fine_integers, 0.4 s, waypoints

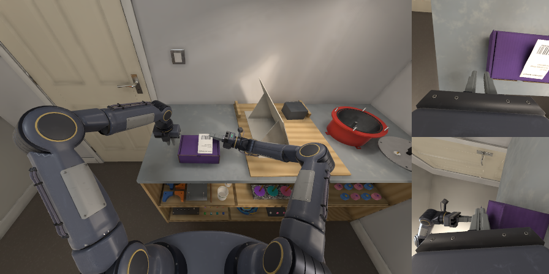R 630 -33 107, 30 95 7, 28 -1 -96, 0. L 551 171 140, 16 0 -99, -3 -100 0, 16. Base. Head 0 47. Camera 53 0 719, 68 0 -73, 0 -100 0
63037,-3258,10678,-15146,203,-4635,0,55127,17123,14017,31311,-422,2452,1601,0,0,0,-19,8217

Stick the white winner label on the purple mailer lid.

63044,-3269,10671,-15143,200,-4636,0,55218,8011,12450,31387,-437,1657,3584,1,7,0,-21,8217
